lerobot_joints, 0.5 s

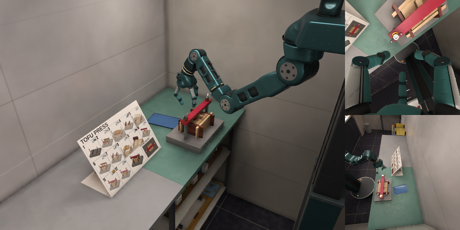R joints 22 41 90 20 -106 149, 543 -171 299, -16 -6 -99, -93 -31 17, 64, tips 0 -41 153, 34 20 153, -35 20 152. Torso joints 835. Base. Camera 28 987 1001, 40 -75 -53, -89 -47 -1
{"j1.pos": 22.5, "j2.pos": 40.7, "j3.pos": 90.1, "j4.pos": 20.0, "j5.pos": -106.2, "j6.pos": 148.8, "grip.pos": 43, "thumb_x.pos": 0.0, "thumb_y.pos": -40.5, "thumb_z.pos": 152.6, "index_x.pos": 34.4, "index_y.pos": 19.9, "index_z.pos": 152.6, "middle_x.pos": -34.7, "middle_y.pos": 20.0, "middle_z.pos": 152.4, "t1.pos": 834.9, "forward.pos": 0.0, "left.pos": 0.0, "turn_left.pos": 0.0}

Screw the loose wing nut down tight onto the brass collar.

{"done": true}
